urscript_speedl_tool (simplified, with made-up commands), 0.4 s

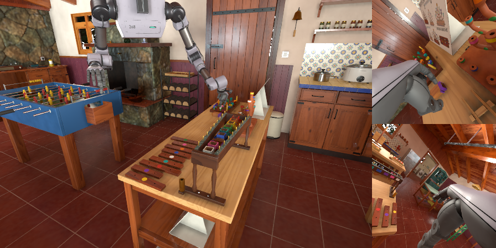R -423 205 978, 16 87 -47, 41 -49 -77, 96, tips 15 -12 123, 26 105 124, 5 106 125, -16 106 122, -40 102 103. L 275 444 1468, -18 98 10, -53 -1 -85, 24, tips 15 -20 124, 23 -74 125, 5 -44 74, -11 -40 66, -27 -38 59. Base. Camera 574, 0 38 92, 100 1 0

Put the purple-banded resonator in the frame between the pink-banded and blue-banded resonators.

right: speedl(in_tool([0.000, 0.000, 0.000, 0.00, 0.00, 0.00]), a=5)
right: rq_move(0)
right: set_thumb([0.000, 0.000, 0.000])
right: set_index([0.000, 0.000, 0.000])
right: set_middle([0.000, 0.000, 0.000])
right: set_ring([0.000, 0.000, 0.000])
right: set_little([0.000, 0.000, 0.000])
left: speedl(in_tool([-0.055, -0.148, 0.104, 0.01, -0.12, -0.45]), a=5)
left: rq_move(191)
left: set_thumb([0.000, 0.000, 0.000])
left: set_index([0.000, 0.000, 0.000])
left: set_middle([0.000, 0.000, 0.000])
left: set_ring([0.000, 0.000, 0.000])
left: set_little([0.000, 0.000, 0.000])
set_base([0.000, 0.000, 0.000])
